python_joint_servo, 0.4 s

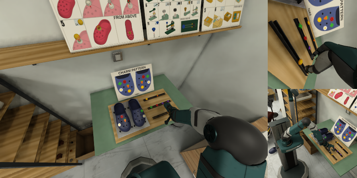R joints -57 41 114 -22 -44, 388 483 896, 51 2 -86, -1 100 2, 21, tips 15 22 125, 15 71 125, 7 43 74. Torso joints 671. Base. Head 70 50. Camera -34 246 1618, 22 60 -77, 94 -34 0
arm.servo_j([-0.996, 0.716, 1.986, -0.387, -0.768])
arm.gripper.move(0.021)
arm.move_thumb(0.015, 0.022, 0.125)
arm.move_index(0.015, 0.071, 0.125)
arm.move_middle(0.007, 0.043, 0.074)
torso.move(0.671)
base.move(0.000, 0.000, 0.000)
head.move(1.220, 0.874)

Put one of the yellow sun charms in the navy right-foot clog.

arm.servo_j([-0.995, 0.814, 1.959, -0.458, -0.766])
arm.gripper.move(0.020)
